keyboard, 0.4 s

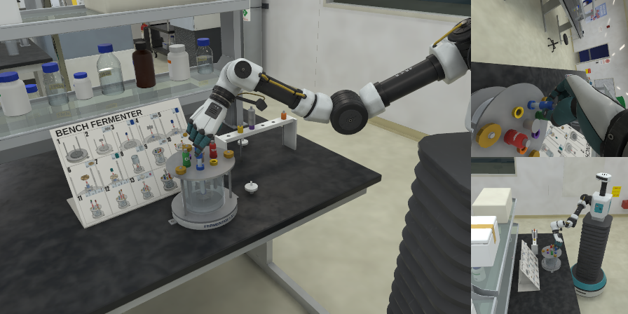R -115 483 968, -44 89 13, -27 0 -96, 6, tips 14 32 123, 16 60 125, 7 45 62, -10 43 56, -22 42 51. Base. Camera 710, -2 46 89, 100 4 0

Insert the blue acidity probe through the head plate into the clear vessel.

> d1 f17 x6
